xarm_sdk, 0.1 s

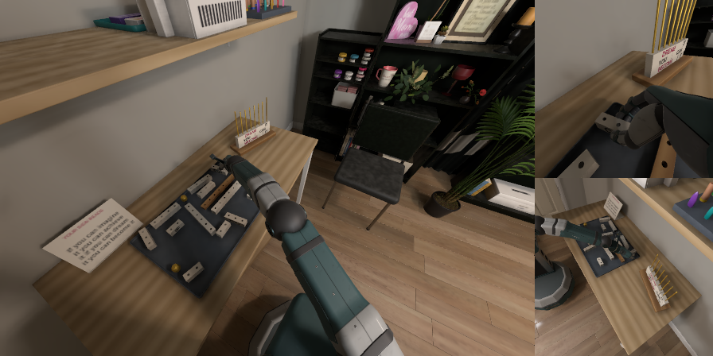R 383 786 787, -31 61 -73, 94 33 -12, 20, tips 15 29 124, 23 64 125, 7 64 125. Base. Head 35 49. Camera 4 219 1437, 54 38 -75, 58 -81 0
arm.set_servo_cartesian([382.9, 786.3, 787.4, -170.4, -42.1, 102.8])
arm.set_gripper_position(180)
arm.move_thumb(15.0, 28.6, 124.1)
arm.move_index(23.5, 63.9, 125.1)
arm.move_middle(6.5, 64.0, 124.9)
base.move(0.0, 0.0, 0.0)
head.move(35.5, 48.6)

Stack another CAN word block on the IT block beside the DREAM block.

arm.set_servo_cartesian([382.7, 785.2, 805.1, -170.2, -42.2, 102.9])
arm.set_gripper_position(49)
arm.move_thumb(16.2, 38.8, 121.7)
arm.move_index(22.7, 58.5, 123.6)
arm.move_middle(6.3, 59.6, 123.2)
